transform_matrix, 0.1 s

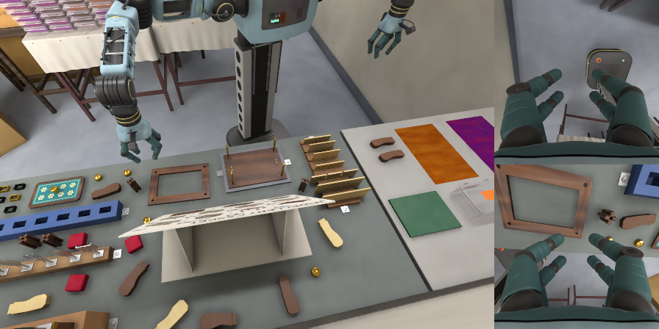R 403 -626 131, 3 -7 -100, -11 -99 6, 32, tips 19 -24 131, 19 24 131, -19 24 131, -19 -24 131. L 311 338 180, 0 0 -100, 0 -100 0, 39, tips 19 28 131, 19 -28 131, -19 -28 131, -19 28 131. Base. Camera 924 -517 691, -52 23 -82, 41 91 -1
right matrix: 0.993 -0.112 0.033 0.403 -0.110 -0.992 -0.067 -0.626 0.041 0.063 -0.997 0.131; gripper: 0.032; thumb: 0.019 -0.024 0.131; index: 0.019 0.024 0.131; middle: -0.019 0.024 0.131; ring: -0.019 -0.024 0.131
left matrix: 1.000 0.000 -0.002 0.311 0.000 -1.000 0.001 0.338 -0.002 -0.001 -1.000 0.180; gripper: 0.039; thumb: 0.019 0.028 0.131; index: 0.019 -0.028 0.131; middle: -0.019 -0.028 0.131; ring: -0.019 0.028 0.131
base: 0.000 0.000 0.000

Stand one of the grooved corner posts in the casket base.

right matrix: 0.786 -0.617 0.045 0.412 -0.612 -0.786 -0.089 -0.661 0.090 0.042 -0.995 0.109; thumb: 0.019 -0.025 0.131
left matrix: 1.000 0.000 -0.001 0.311 0.000 -1.000 0.001 0.338 -0.001 -0.001 -1.000 0.180; thumb: 0.019 0.029 0.131
